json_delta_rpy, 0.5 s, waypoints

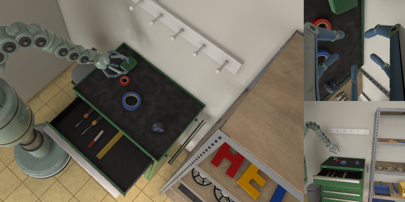R 684 217 1135, 68 16 -71, 70 -44 57, 75, tips 0 -44 192, 42 -14 192, 26 35 192, -26 35 192, -42 -14 192. Camera 697 -581 2495, 9 39 -92, 99 -8 7

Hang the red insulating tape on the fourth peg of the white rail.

{"arm": {"position": {"x": 5.2, "y": 1.9, "z": -103.8}, "rotation": {"roll": -9.6, "pitch": 33.8, "yaw": 0.9}, "index": {"index_x": 0.4, "index_y": 0.2, "index_z": 0.0}, "middle": {"middle_x": 0.3, "middle_y": 0.1, "middle_z": 0.0}, "ring": {"ring_x": -0.3, "ring_y": 0.1, "ring_z": 0.0}, "little": {"little_x": -0.4, "little_y": 0.2, "little_z": 0.0}}}
